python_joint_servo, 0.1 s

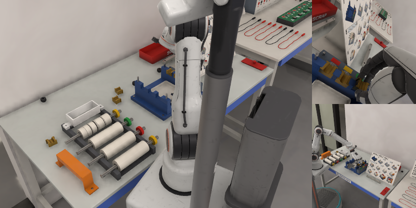R joints 56 11 117 -63 42 78, 303 -517 919, 0 -2 -100, -26 -97 2, 24, tips 22 45 176, 34 89 178, 8 90 177, -15 61 80, -31 59 72. Torso joints 470. Base. Camera -212 651 1762, 39 -67 -63, -86 -50 0
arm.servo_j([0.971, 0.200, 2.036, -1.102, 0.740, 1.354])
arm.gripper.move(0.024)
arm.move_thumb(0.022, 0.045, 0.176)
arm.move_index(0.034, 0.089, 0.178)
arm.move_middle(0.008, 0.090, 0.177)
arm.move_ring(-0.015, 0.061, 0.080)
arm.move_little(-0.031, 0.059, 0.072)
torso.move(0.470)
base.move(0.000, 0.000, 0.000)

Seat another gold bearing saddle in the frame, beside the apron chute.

arm.servo_j([0.970, 0.202, 2.036, -1.104, 0.738, 1.357])
arm.gripper.move(0.009)
arm.move_thumb(0.023, 0.059, 0.172)
arm.move_index(0.033, 0.082, 0.176)
arm.move_middle(0.008, 0.083, 0.175)
arm.move_ring(-0.015, 0.061, 0.079)
arm.move_little(-0.030, 0.059, 0.073)
